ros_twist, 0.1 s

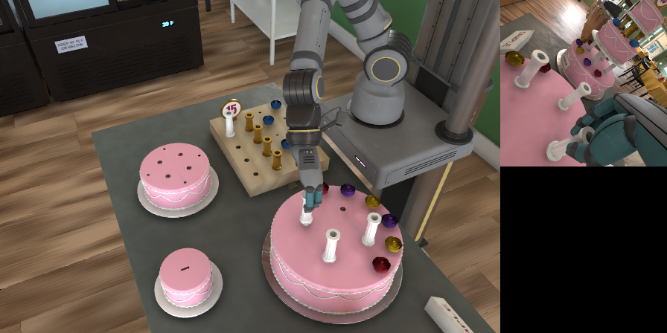R 409 246 934, 0 0 -100, 38 93 0, 9, tips 13 28 104, 19 47 105, 5 51 104. Base. Camera 733 697 1571, -29 -65 -70, -91 42 -2

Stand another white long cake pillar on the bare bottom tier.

twist: {linear: {x: 0.001, y: -0.001, z: -0.022}, angular: {x: 0.00, y: 0.00, z: 0.00}}
gripper: {position: 0.000}
thumb: {thumb_x: 0.000, thumb_y: 0.000, thumb_z: 0.000}
index: {index_x: 0.000, index_y: 0.000, index_z: 0.000}
middle: {middle_x: 0.000, middle_y: 0.000, middle_z: 0.000}
cmd_vel: {linear: {x: 0.000, y: 0.000}, angular: {z: 0.00}}
